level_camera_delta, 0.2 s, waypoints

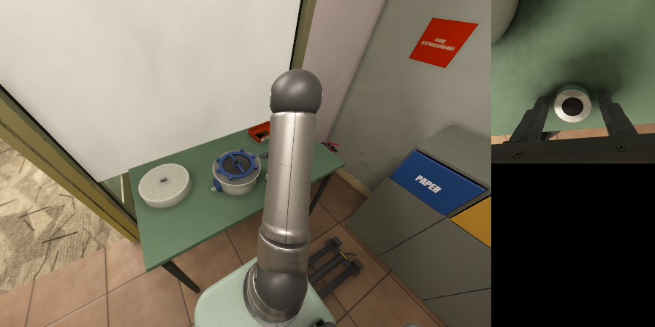R 145 710 497, 0 100 0, 87 0 50, 60. Base. Camera 722, 0 73 68, 100 0 0

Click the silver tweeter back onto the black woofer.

R500500500500500500460 B500500500
